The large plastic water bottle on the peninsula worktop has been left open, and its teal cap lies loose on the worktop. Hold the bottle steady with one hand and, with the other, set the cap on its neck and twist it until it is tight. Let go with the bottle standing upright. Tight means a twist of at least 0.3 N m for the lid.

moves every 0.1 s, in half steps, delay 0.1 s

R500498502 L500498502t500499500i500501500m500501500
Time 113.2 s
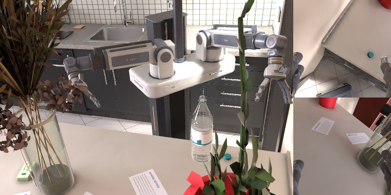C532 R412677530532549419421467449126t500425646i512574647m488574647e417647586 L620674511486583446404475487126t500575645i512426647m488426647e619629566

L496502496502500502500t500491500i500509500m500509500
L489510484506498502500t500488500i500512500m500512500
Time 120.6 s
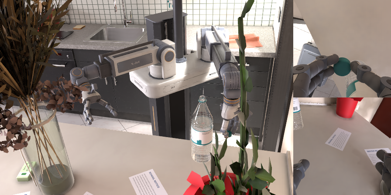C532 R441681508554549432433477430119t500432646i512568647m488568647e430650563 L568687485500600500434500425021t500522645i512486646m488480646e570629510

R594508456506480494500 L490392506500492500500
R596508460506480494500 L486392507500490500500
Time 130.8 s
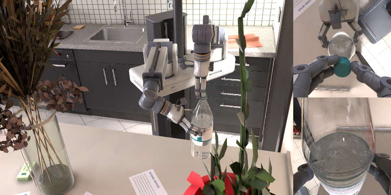C532 R540689495586549484481500402077t500451646i512546646m488546647e492656530 L541649495500600500544500590020t500522645i512488646m488481646e548597518

L504500506500562500500
L504500504500550500500t500488496i500505499m500511497
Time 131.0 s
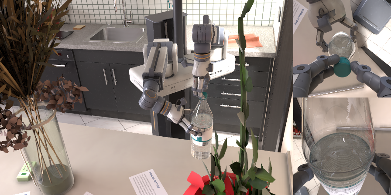C532 R540689495586549484481500402077t500451646i512545646m488546647e492656530 L541649495500600500564500577020t500522645i512488646m488481646e548597518

L504500504502538500500
L502500504502522500500
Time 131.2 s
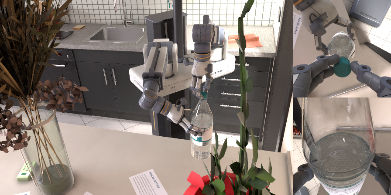C532 R540689495586549484481500402077t500451646i512545646m488546647e492656530 L541649495500600500574500567021t500522645i512488646m488481646e548597518

hold
hold
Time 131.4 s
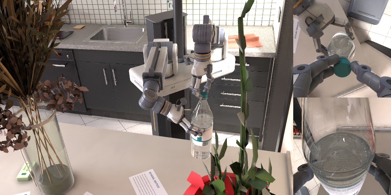C532 R540689495586549484481500402077t500451646i512546646m488546647e492656530 L541649496500600500577500564021t500522645i512488646m488481646e548597518

hold
L504500502t500494498i500503499m500506498
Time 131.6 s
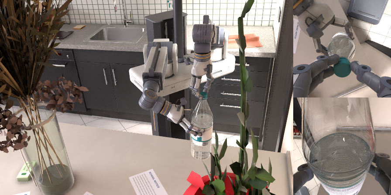C532 R540689495586549484481500402077t500451646i512546646m488546647e492656530 L541649496500600500577500564021t500522645i512488646m488480646e548597518

Lt500501500i500501500m500501500
Lt500501500i500498500m500499500
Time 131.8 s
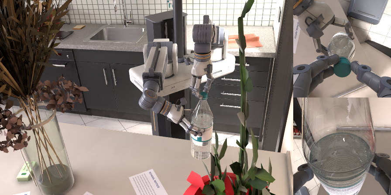C532 R540689495586549484481500402077t500451646i512545646m488546647e492656530 L542649495500600500577500564022t500523645i512487646m488480646e548597518

L502500502t500502500i500497500m500497500
R500496502 L504500500t500503500i500496500m500496500
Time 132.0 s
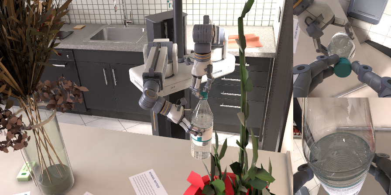C532 R540689495586549484481500402077t500451646i512546646m488546647e492656530 L542650495500600501577499564024t500524645i512486646m488479646e548597518

Lt500507500i500488500m500493500
Lt500505500i500485500
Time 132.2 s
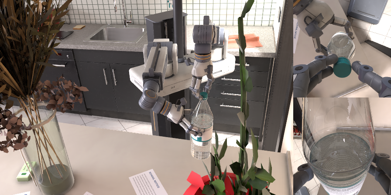C532 R540689495586549484481500402077t500451646i512545646m488546647e492656529 L542650495500600501577499564031t500527645i512482646m488476646e548598518

L502496502t500502500i500488500m500497501
Li500495500
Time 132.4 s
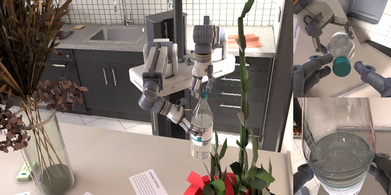C532 R540689495586549484481500402077t500451646i512545646m488546647e492656529 L542650495500600501577499564040t500529645i512473646m488473646e548598517

Lt500499500
Lt500496500i500504500m500504500
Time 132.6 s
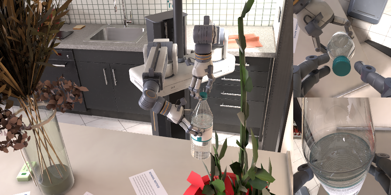C532 R540689495586549484481500402077t500451646i512545646m488546647e492656529 L542650495500600501577499564040t500529645i512471646m488472647e548597517

Lt500495500i500505500m500506500
L500496504t500495500i500505500
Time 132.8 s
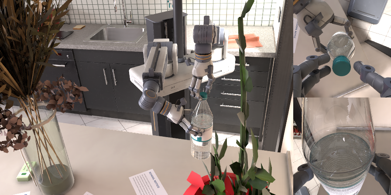C532 R540689495586549484481500402077t500451646i512545646m488546647e492656529 L542650495500600501577499564034t500526645i512474646m488475647e548597517

Lt500495500i500505500m500505500
Lt500495500i500505500m500505500
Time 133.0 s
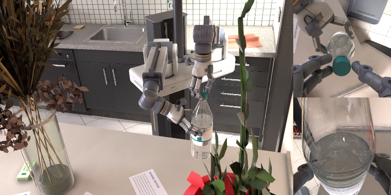C532 R540689495586549484481500402077t500451646i512545646m488546647e492656529 L542650495500600501577499564029t500523645i512477646m488478647e548597518

L502496502t500495500i500505500m500501500
Lt500501500i500505500
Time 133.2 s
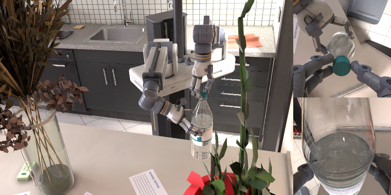C532 R540689495586549484481500402077t500451646i512546646m488546647e492656529 L542650495500600501577499564026t500522646i512480646m488478647e548597517

Li500505500
L500498504500502500500t500498499i500500499m500502499
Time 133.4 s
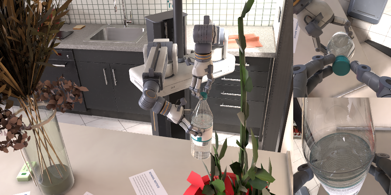C532 R540689495586549484481500402077t500451646i512545646m488546647e492656529 L542650495500600501577499564026t500523646i512482647m488478647e548597517

L502498504500520500500t500486496i500506498m500510497
L502498504500542500500t500478491i500512495m500516494
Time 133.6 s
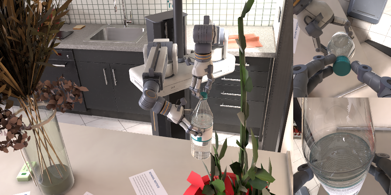C532 R540689495586549484481500402077t500451646i512546646m488546647e492656529 L542650495500600501581499559024t500521645i512482646m488479647e548597517

L502498502498562500500t500478491i500514495m500517494
L502498502498578500500i500515494m500518493
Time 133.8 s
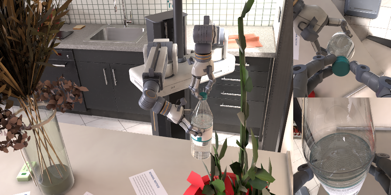C532 R540689495586549484481501402077t500451646i512546646m488546647e492656529 L542650495501600500592499540021t500519645i512483646m488479647e548598518

L504498502500586500500m500519493
L504496502502586500500t500479491
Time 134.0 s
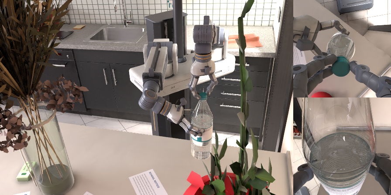C532 R540689495586549484481501402077t500451646i512546646m488546647e492656529 L542650495501600500600499508021t500520645i512483646m488479646e549598518

L502496502500578500500t500478490m500519493
L502496502500570500500i500515495m500520493
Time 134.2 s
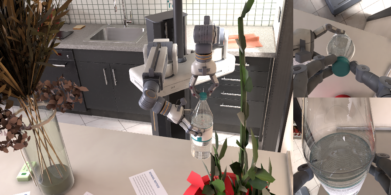C532 R540689495586549484481501402077t500451646i512546646m488546647e492656529 L543650495501600500598499479021t500519645i512483646m488479646e549598518

L502496502500562500500t500476489i500516494m500521492
L502496502500554500500t500474487i500518492m500523491
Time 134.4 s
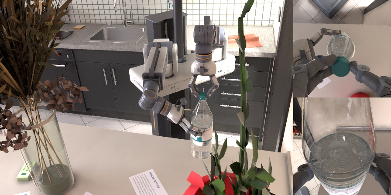C532 R540689495586549484481501402077t500451646i512545646m488546647e492656530 L543650495501600500590499456021t500519645i512483646m488479646e549598518

L500496504500544500500t500473487i500520492m500523491
L500496504500532500500
